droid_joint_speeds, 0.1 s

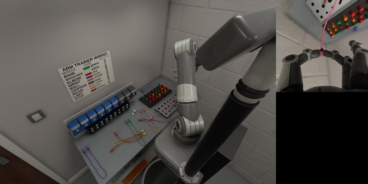R joints 34 39 -43 98 -94 -53 28, 418 -591 355, 46 -27 -85, 61 78 9, 6, tips 0 -17 157, 30 94 176, 0 12 161, -30 94 176. Torso joints 964. Base. Camera -52 457 1084, 55 -50 -67, -68 -73 -2

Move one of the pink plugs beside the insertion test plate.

[0.20, 0.41, 0.12, -0.22, 0.31, 0.28, 0.00, 1.00, 0.000, 0.000, 0.000, 0.000, 0.000, 0.000, 0.000, 0.000, 0.000, 0.000, 0.000, 0.000, 0.000, 0.000, 0.000, 0.00]
